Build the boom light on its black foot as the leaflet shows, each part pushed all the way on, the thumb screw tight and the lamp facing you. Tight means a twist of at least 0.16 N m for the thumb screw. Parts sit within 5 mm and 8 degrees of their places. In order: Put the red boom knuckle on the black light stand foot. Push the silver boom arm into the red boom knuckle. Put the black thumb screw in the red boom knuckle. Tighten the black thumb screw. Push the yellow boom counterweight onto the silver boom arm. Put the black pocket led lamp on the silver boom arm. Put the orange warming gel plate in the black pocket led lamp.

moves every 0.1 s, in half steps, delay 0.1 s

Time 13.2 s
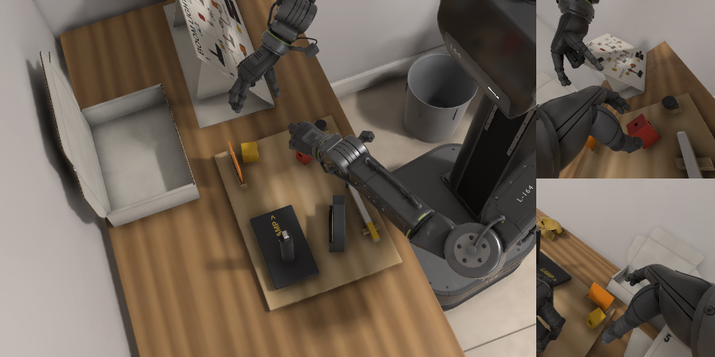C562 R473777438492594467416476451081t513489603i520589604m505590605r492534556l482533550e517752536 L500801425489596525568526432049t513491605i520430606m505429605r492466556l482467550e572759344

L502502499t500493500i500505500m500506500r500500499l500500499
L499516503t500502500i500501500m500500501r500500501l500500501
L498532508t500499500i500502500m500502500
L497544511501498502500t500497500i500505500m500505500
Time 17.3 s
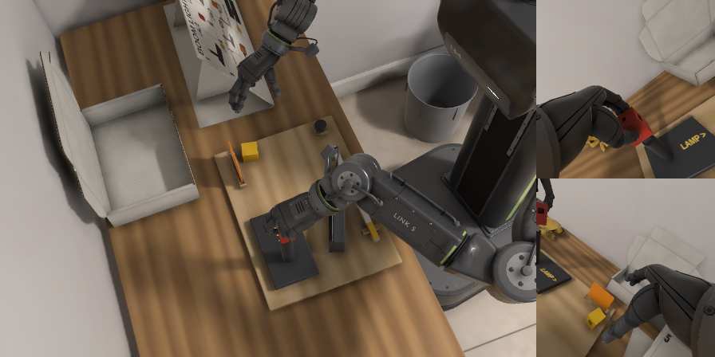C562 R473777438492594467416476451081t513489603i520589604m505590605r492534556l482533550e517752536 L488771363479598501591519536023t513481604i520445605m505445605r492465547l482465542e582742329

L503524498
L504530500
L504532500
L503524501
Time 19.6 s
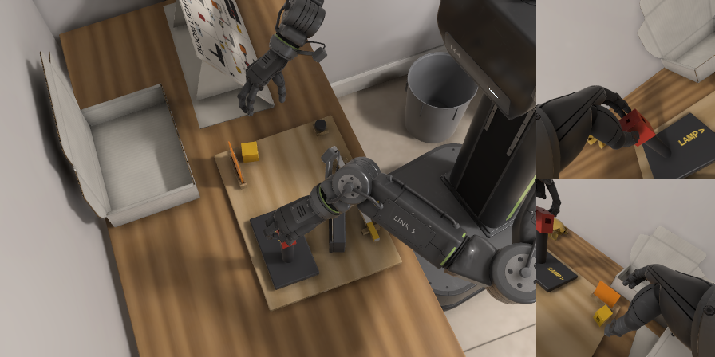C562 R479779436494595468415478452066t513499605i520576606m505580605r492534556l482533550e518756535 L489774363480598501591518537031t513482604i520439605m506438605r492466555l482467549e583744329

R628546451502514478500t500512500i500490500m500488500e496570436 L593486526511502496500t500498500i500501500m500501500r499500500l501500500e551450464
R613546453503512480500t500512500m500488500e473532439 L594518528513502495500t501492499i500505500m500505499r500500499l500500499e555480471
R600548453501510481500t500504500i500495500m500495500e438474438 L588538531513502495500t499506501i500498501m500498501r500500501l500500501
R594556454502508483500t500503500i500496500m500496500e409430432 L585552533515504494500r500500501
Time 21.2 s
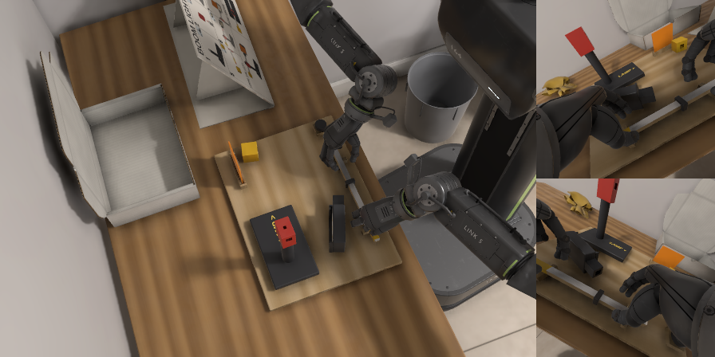C562 R519808417512595470406500465030t513518604i520560605m505561605r492534555l482533550e499754503 L532808383489595528594500535030t512482604i520439605m505439605r492466555l482467550e610756324

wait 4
L498498501
hold
hold
L501500502
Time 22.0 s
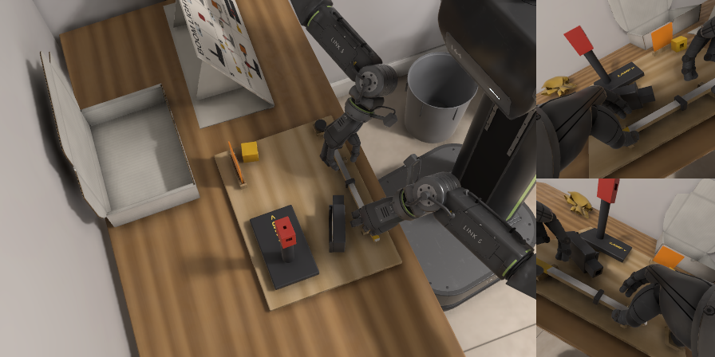C562 R520808417512595470406500465030t513518604i520560605m505561605r492534555l482533550e499754503 L531808384489595528594500535030t512482604i520439605m505439605r492466555l482467550e609756324

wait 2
R503512496 L501510506t500499500i500501500m500501500
R502524492t500506500i500498500m500498500l500500499 L500522509499502498500t501493499i500504499m500504499r500500499l500500499
R503534489t500502500 L500530512t500496500i500505500m500505500r500501500l501500500
R503536489498500501500t500504500i500496500m500496500 L498532513t500497500i500505500m500505500r500500501
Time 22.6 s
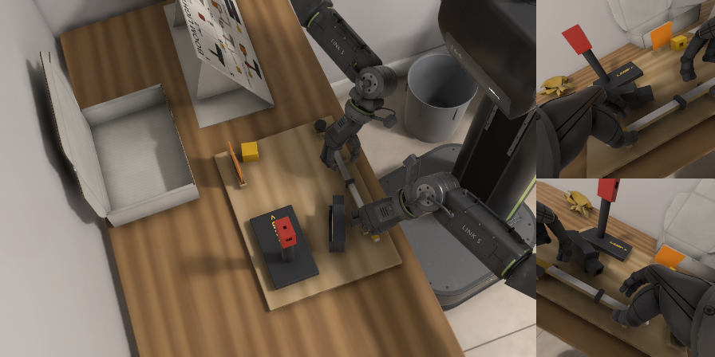C562 R520809416512595470406501465029t513519604i520560605m505561605r492534555l482533550e499755502 L531810384490596528594500535027t513480604i520441605m505441605r492466555l482467550e609757325

R503526494t500504500i500496500m500496500 L499524510t500498501m500504501r500500501
Ri500496500m500496500 Li500505500m500505500
Rt500503500i500496500m500496500l500500501 Lt500497500i500505500m500505500
Rt500503500i500496500m500496500 Lt500495500i500505500m500506500
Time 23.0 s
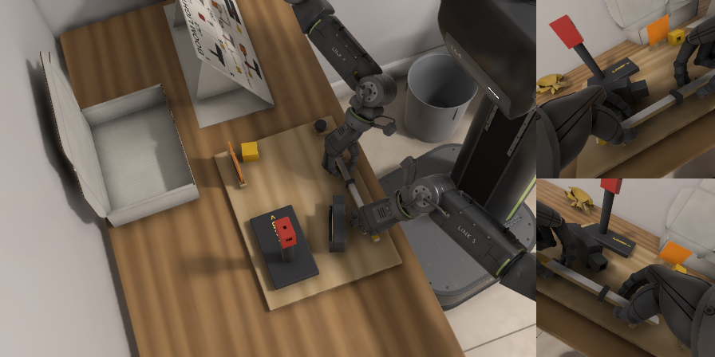C562 R520814415511595469406500465019t513524604i520555605m505556605r492534555l482533550e500758501 L531814386490596528594500534017t513476605i520446605m505447606r492466556l483467550e608760326

Rt500503500i500496500m500496500 Li500505500m500505500
Rt500503500i500495500m500496500 Lt500496500i500505500m500506500
Rt500504500i500495500m500496500 Lt500498500i500501500m500502499
Rt500499500i500495500m500496500 Lt501489496i499504498m500505497r500500499l500500499
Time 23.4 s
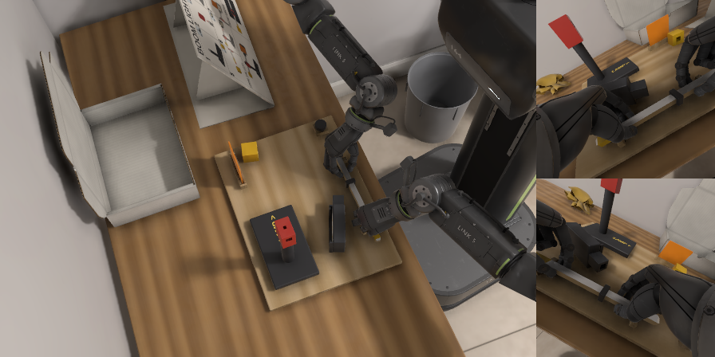C562 R520814415511594469406500465011t513527604i520550605m505551605r492534555l482533550e500758501 L531814386490596527594500534009t513473605i520451606m505452606r492466556l483467550e608760326

Rt500501500i500499500m500499500 Lt502481492i498507496m499508495r500500497l500500498
Rt501510497i499495498m500497498l501500499 Lt502477490i498510495m499510494
R503496501t502519493i498492496m500494496r500500498l501500498 L502494499t502478491i498510496m499511494r500500497l500500498
R501478502t502523490i498489495m499491495 L502478499t502479492l500500498
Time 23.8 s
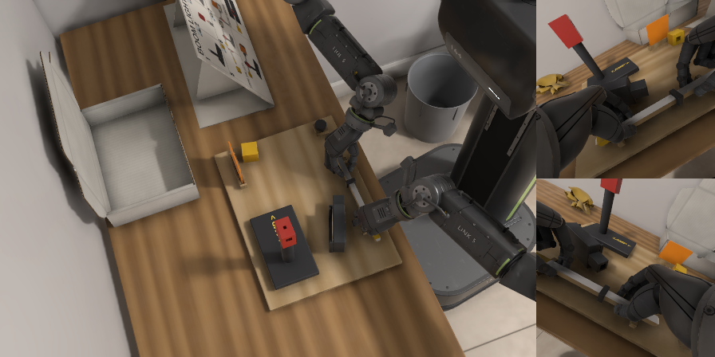C562 R520814415511594469406500465009t513527605i520548606m505549605r492534555l482533550e500758501 L531814386490596527594500534007t513471604i519452605m505452605r492466554l482467548e608760326

R499456503t502521491r500500497l501500498 L499456503r500500498
R489426513l501500498e485456515 L491426512r500500498l501500498
R477406524i498488495r500500498e484436532 L476406523
R453400535r500500498l500500498 L453398535r500500498l500500498
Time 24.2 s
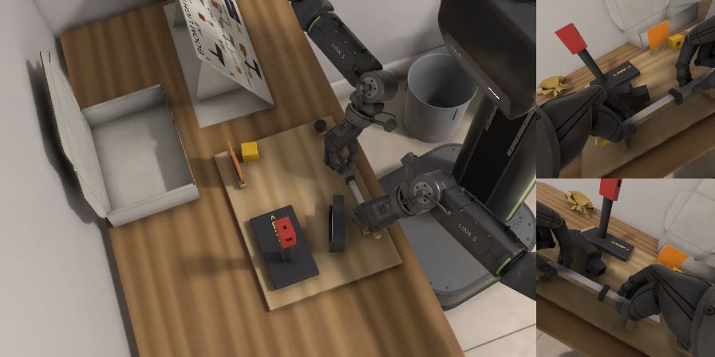C562 R519809415511594469406500465007t513530604i520549605m505549604r492534552l483533548e499755501 L530809386490596527594500534007t513471604i519452605m504452605r492466551l482467546e607758326

R429404542 L431402541
R409414542t501520492r500500498l500500498 L410414544e387462524
R395424538 L395424538r500499498l500499499e383446529
R384434531r500501498l500501498 L384434531
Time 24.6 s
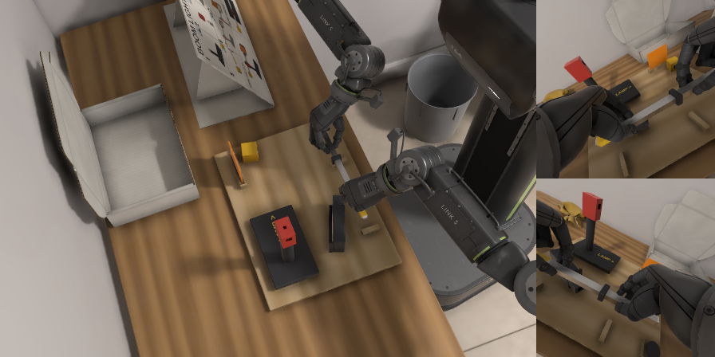C562 R510794421511595469406500465007t514529604i521548605m504549604r492533550l482533546e498743512 L521794392490596527594500534007t513471604i519452605m504452605r492467549l482467544e594754327

R377442521 L378442520
R372450510 L374448509
R371454499 L373454498
R375456481m500491496r500501499l500501499e488472484 L374458479r499499499l500499499e434466542
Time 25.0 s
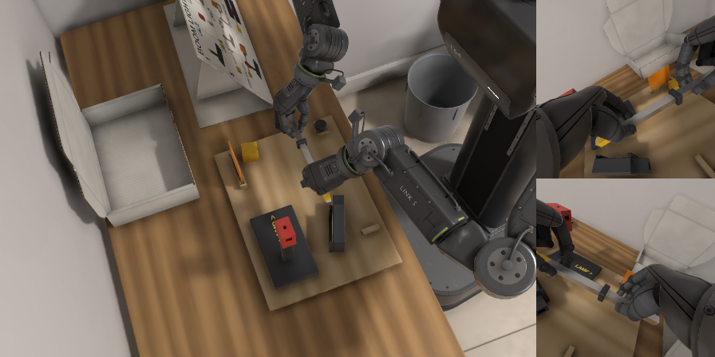C562 R491785424512594470406500465007t513529604i521548605m504549604r492534548l482534544e501734521 L502784396491596527594499534007t513471604i519452605m504452605r492466548l482466544e578746333

R384460464e478476460 L383464463499498503500
R414470445 L415470442
R452480435 L451480433
R481490446i496488495r499501499 L482488444
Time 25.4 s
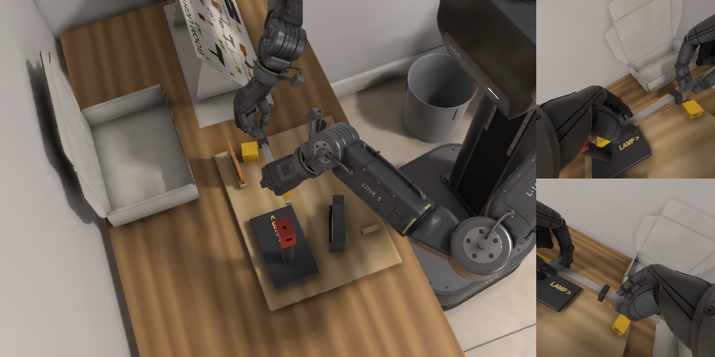C562 R472779420512594469406501465007t513529604i521548605m505549604r492535547l482535543e498730517 L483779392491596527594499534007t513471604i519452605m504452605r491465547l482465543e568741339

R498494467
hold
hold
hold
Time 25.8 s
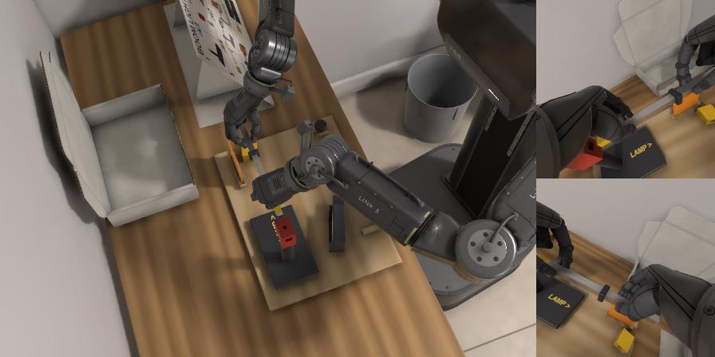C562 R469777414512594469406500465007t513529604i519548605m505549605r491536547l482535543e496730511 L480777385490596527594500535007t513471604i519452605m504452605r491465547l482465543e570740338

Lt501479492m500511495r500499500
hold
R509502495500502504500 L504502491499502503500
R512504489499502507500 L508502486498504508500
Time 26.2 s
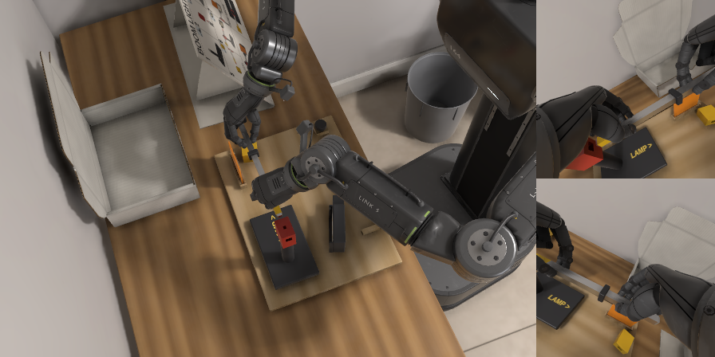C562 R469777414512594469406500465007t513529604i519548605m505549605r491536547l482535543e495730511 L480777385490596527594500535007t513471604i519452605m504452605r491464547l482465543e570740338

R513504486499502507500 L509502483
R513502486498502505500 L509500483
R513500481 L511500478
R514500476 L512500473
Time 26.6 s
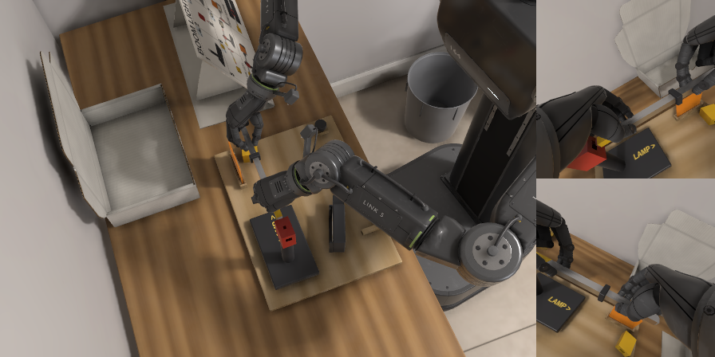C562 R470778412508594468406497466007t513529604i519548605m505549605r491536547l482535543e495731510 L481777383487596527594503533007t513471604i519452605m504452606r491464547l482465543e572741336

R516500471 L515500469
R516500468 L515500466
R515500466 L516500463
R516500468 L515500466
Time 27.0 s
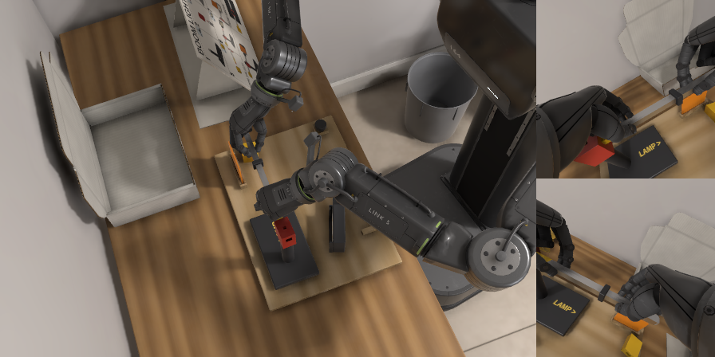C562 R472778408508594468406496466007t513529604i519548605m505549605r491536547l482535543e494732506 L482777379487596526594504533007t513471604i519452605m504452606r491464547l482465543e575741334

R512500477 L513500474t500480491
hold
R504500495
hold
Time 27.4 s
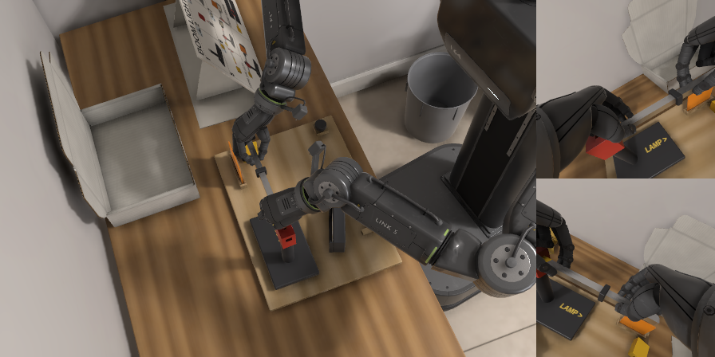C562 R473778403508594468406496466007t513529604i519548605m505549605r491536547l482535543e493732502 L484777374487596527594504533007t512471604i519452605m504452606r491464547l482465543e578741332

hold
Lt500485494i499508497m500508496
Lt500495499i500503499m500503499
Lt500501500i500499500m500499500
Lt500501500
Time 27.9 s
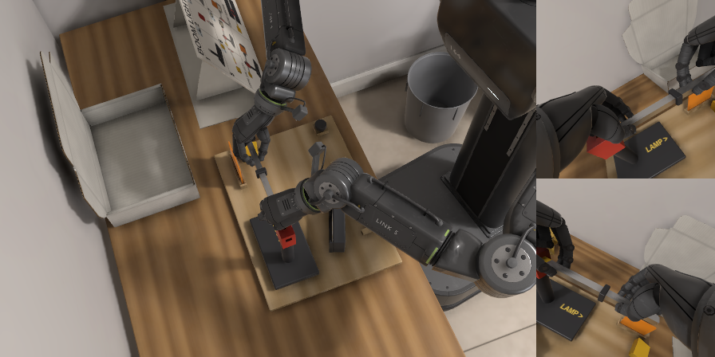C562 R473778403508594468406496466007t513529604i519548605m505549605r491536547l482535543e493732501 L484777374487596527594504533008t512472604i519451605m504452606r491464547l482465543e578741332

Lt500501500i500498500m500498500
Lt500502500i500498500m500498500
Lt500505500i500495500m500493500r500501501l500501501
Lr500502503
Lt500502500m501496499r500501505l501502504
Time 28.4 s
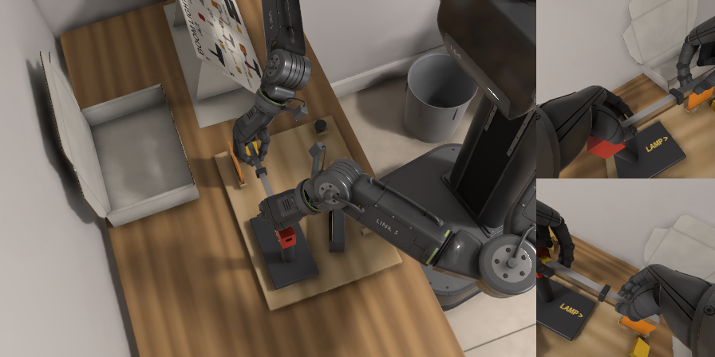C562 R473778403508594468406496466007t512529604i519548605m505549605r491536547l482535543e493732502 L484778374487596526594503533015t513475604i519448605m504448606r491464547l482465543e578741332

Li500498500l500501503
L502494499t500502500i501497500m501498500r500500502l501501505
L507472492t500508500i501492500m500492500r500500502
R505498497 L513444479499502503500t500513500i500487500m500487500l501500503e514466483
